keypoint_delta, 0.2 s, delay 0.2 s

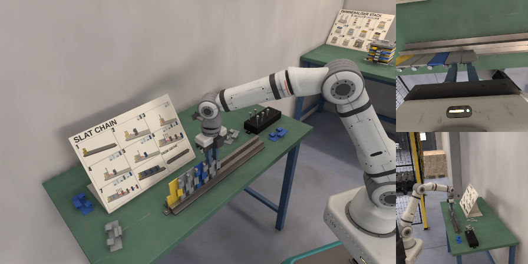R 11 660 749, -1 100 0, 73 1 68, 23. Base. Camera 782, -4 58 81, 100 6 0

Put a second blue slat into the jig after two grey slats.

R521460520486499487511502498 B500500500
